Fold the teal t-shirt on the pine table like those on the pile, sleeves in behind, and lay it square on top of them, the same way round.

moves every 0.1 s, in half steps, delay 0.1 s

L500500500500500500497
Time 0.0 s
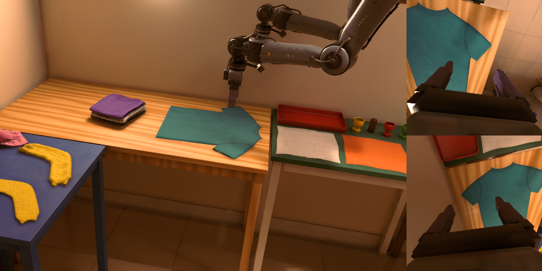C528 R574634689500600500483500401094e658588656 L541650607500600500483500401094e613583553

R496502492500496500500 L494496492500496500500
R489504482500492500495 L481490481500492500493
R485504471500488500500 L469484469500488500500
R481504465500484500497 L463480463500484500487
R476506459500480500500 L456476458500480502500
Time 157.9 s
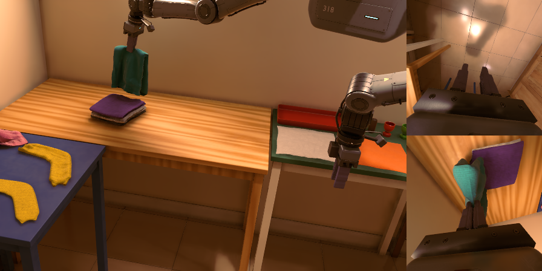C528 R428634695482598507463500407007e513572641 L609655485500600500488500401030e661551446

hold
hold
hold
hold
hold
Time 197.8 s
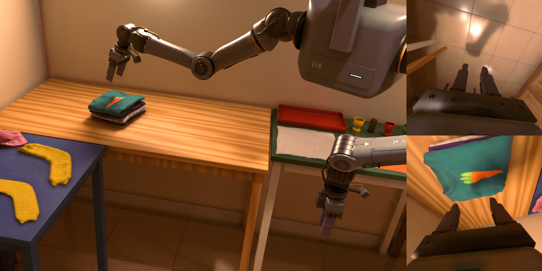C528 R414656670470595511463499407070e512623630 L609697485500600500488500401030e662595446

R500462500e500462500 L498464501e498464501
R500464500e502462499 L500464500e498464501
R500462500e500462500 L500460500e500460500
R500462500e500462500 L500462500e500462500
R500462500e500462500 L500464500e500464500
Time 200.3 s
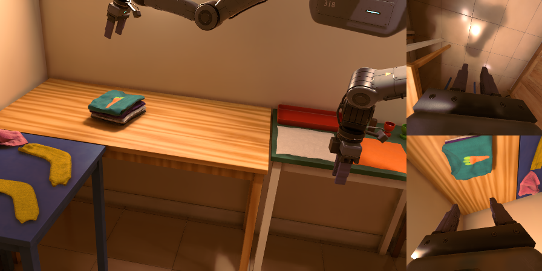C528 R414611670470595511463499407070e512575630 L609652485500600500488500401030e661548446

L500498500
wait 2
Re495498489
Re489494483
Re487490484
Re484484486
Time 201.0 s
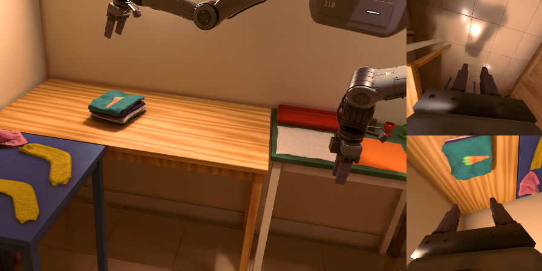C528 R413611670470595511463499407070e511574628 L609651485500600500488500401030e661548446

Re481480485
Re479478486
Re479474486
Re477468485
Re476464483
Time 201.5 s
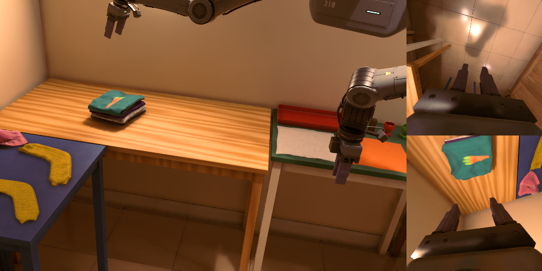C528 R413610670470595511463499407070e506569624 L609651485500600500488500401030e661547446

R500500500502500499500e474462484
R500498500e474458484
Re476454487
Re479452488
Re480452492
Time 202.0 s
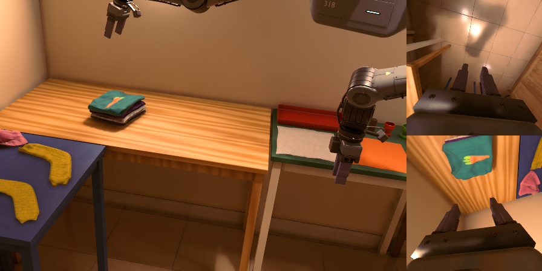C528 R413610670470595512463500407070e499558620 L609651485500600500488500401030e661547446

Re482454496
Re486456498
Re488458504
Re490460503
Re492462502
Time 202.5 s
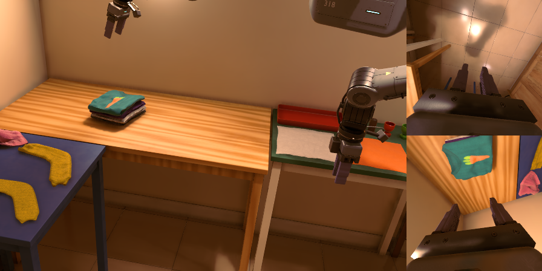C528 R413610670470595512463500407070e495545619 L609651485500600500488500401030e661547446

R501500497500500500524e492462502
R509502496499500498500e496482491
R522508496e496508475
R537516493500500496500
R548520489499500494500
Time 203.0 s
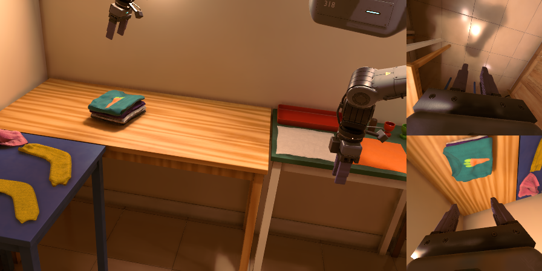C528 R417612669471595511463500407081e493540616 L609651485500600500488500401030e661548446

R556522488497500495500
R563524487496500493500
R568526484498502492500e503516456
R572528482498500492500e501502453
R573528481496500491500e502498459
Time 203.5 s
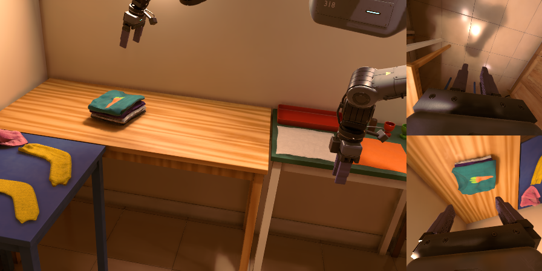C528 R434618665477597509462500407094e494548603 L609651485500600500488500401030e661548446

R575528485497500490500e501492462
R571528485497500490500e500484464
R567528482498500492500e498480470
R563524487498500492500e497476477
R558522487498500492500e496468482
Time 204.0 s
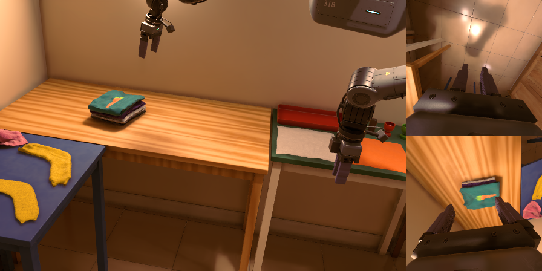C528 R454626661484599507463500407094e495545592 L609651485500600500488500401030e661547446

R548518489497502495500e495468489
R538514490497500495500e496474493
R524508495e498484496
Re499492498
hold
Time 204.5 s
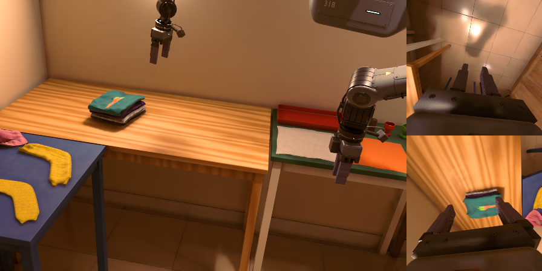C528 R464630658489599505463500407094e494538589 L609651485500600500488500401030e661547446

hold
R500500500
hold
hold
hold
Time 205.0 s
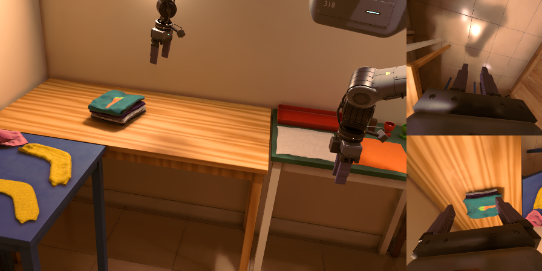C528 R464630658489599505463500407094e494538589 L609651485500600500488500401030e661548446

hold
hold
hold
hold
hold
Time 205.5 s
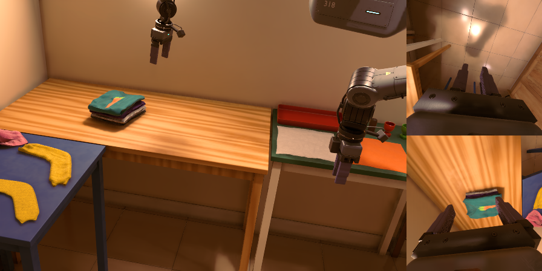C528 R464630658489599505463500407094e494538589 L609651485500600500488500401030e661548446

done
